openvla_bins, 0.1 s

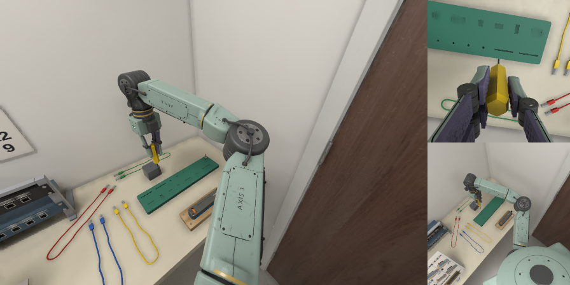R -230 32 599, 0 83 56, -61 44 -66, 20. Base. Camera 567, 0 -82 -57

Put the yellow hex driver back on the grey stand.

118 122 137 128 101 109 0 128 128 128
